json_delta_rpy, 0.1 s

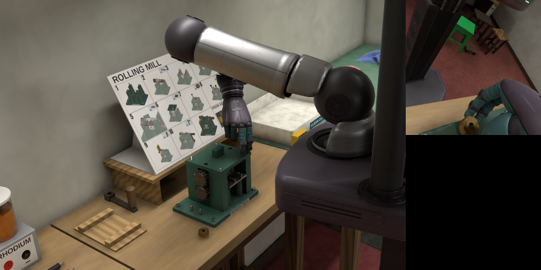R 386 -203 159, -1 0 -100, -60 80 1, 18, tips 14 31 124, 23 64 125, 6 63 125, -10 43 56, -22 42 50. Camera -195 950 798, 48 -77 -42, -86 -50 -6

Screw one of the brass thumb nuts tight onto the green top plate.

{"arm": {"grip": 0.18, "thumb": {"thumb_x": -0.6, "thumb_y": -9.1, "thumb_z": 2.0}, "index": {"index_x": 1.0, "index_y": 5.6, "index_z": 1.0}, "middle": {"middle_x": 0.0, "middle_y": 3.6, "middle_z": 1.0}}}
